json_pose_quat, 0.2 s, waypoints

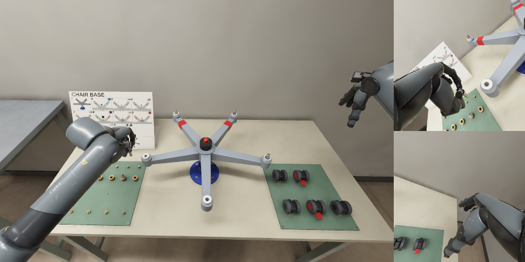R 498 -578 371, 0 -1 -100, 82 -57 0, 96, tips 17 -13 122, 29 106 123, 6 107 125, -18 107 121. L 602 159 219, 5 -1 -100, -97 22 -5, 0, tips 17 -34 107, 25 -54 109, 6 -44 63, -13 -42 56. Base. Head -10 43. Camera 132 -14 716, 72 -13 -68, -17 -98 0
{"right": {"position": [0.498, -0.578, 0.371], "rotation": [0.003, 0.887, 0.462, -0.003], "gripper": 0.096, "thumb": [0.017, -0.013, 0.122], "index": [0.029, 0.106, 0.123], "middle": [0.006, 0.107, 0.125], "ring": [-0.018, 0.107, 0.121]}, "left": {"position": [0.602, 0.159, 0.219], "rotation": [0.017, -0.624, 0.781, -0.019], "gripper": 0.000, "thumb": [0.017, -0.034, 0.107], "index": [0.025, -0.054, 0.109], "middle": [0.006, -0.044, 0.063], "ring": [-0.013, -0.042, 0.056]}, "base": [0.000, 0.000, 0.000], "head": [-0.175, 0.751]}

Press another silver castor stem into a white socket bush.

{"right": {"position": [0.499, -0.579, 0.371]}, "left": {"position": [0.589, 0.129, 0.247], "rotation": [0.019, -0.620, 0.784, -0.022], "thumb": [0.018, -0.039, 0.104], "index": [0.025, -0.049, 0.106], "ring": [-0.013, -0.042, 0.057]}}
